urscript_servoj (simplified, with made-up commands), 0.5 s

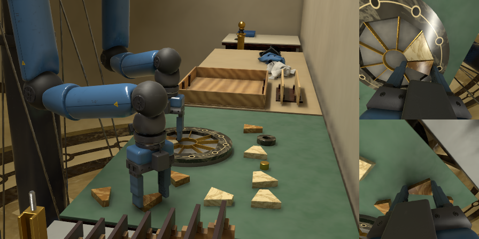R joints 10 -1 102 0 -102 18, 425 -276 25, 0 0 -100, -47 -88 0, 61. L joints -32 -13 116 0 -104 -49, 311 70 38, 0 0 -100, -99 -16 0, 67. Torso joints 680. Base. Camera 807 -1057 487, -36 88 -31, 93 38 1
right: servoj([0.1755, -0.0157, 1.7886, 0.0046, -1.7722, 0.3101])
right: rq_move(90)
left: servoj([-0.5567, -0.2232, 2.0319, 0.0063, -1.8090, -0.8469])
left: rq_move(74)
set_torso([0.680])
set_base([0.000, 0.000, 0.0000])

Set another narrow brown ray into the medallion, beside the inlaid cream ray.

right: servoj([0.1728, -0.0130, 1.8325, 0.0043, -1.8185, 0.3129])
right: rq_move(122)
left: servoj([-0.5550, -0.2202, 2.0477, 0.0064, -1.8281, -0.8352])
